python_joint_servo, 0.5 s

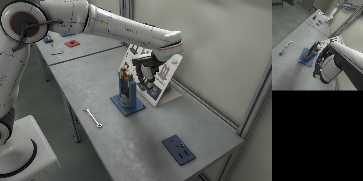R joints 20 26 88 -115 -88 99, 623 -65 215, 0 0 -100, 29 96 0, 0, tips 24 51 154, 26 79 157, 9 63 91, -14 60 82, -31 58 74. Torso joints 530. Base. Camera 127 -633 778, 49 62 -62, 78 -62 0
arm.servo_j([0.351, 0.446, 1.531, -2.013, -1.533, 1.723])
arm.gripper.move(0.000)
arm.move_thumb(0.024, 0.051, 0.154)
arm.move_index(0.026, 0.079, 0.157)
arm.move_middle(0.009, 0.063, 0.091)
arm.move_ring(-0.014, 0.060, 0.082)
arm.move_little(-0.031, 0.058, 0.074)
torso.move(0.530)
base.move(0.000, 0.000, 0.000)

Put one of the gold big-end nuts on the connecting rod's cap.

arm.servo_j([0.179, 0.436, 1.485, -1.999, -1.575, 1.779])
arm.move_thumb(0.024, 0.053, 0.153)
arm.move_index(0.027, 0.075, 0.155)
arm.move_ring(-0.014, 0.060, 0.081)
arm.move_little(-0.030, 0.058, 0.074)
